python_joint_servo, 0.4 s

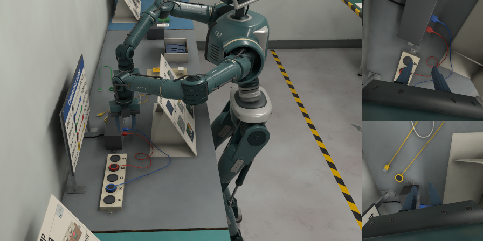R joints 107 -5 -126 66 125 -65 138, 506 46 978, 0 1 -100, -99 -17 0, 28. L joints 97 54 -105 91 94 -80 -44, 498 310 985, 0 -1 -100, -98 -18 0, 48. Torso joints 446. Base. Camera 343 1708 1951, -4 -83 -56, -100 4 0
right.servo_j([1.872, -0.093, -2.202, 1.156, 2.174, -1.133, 2.410])
right.gripper.move(0.028)
left.servo_j([1.694, 0.948, -1.830, 1.592, 1.644, -1.404, -0.766])
left.gripper.move(0.048)
torso.move(0.446)
base.move(0.000, 0.000, 0.000)

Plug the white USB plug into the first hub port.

right.servo_j([1.874, -0.091, -2.202, 1.161, 2.173, -1.131, 2.412])
left.servo_j([1.695, 0.950, -1.830, 1.595, 1.643, -1.404, -0.764])
base.move(0.001, -0.071, -0.001)
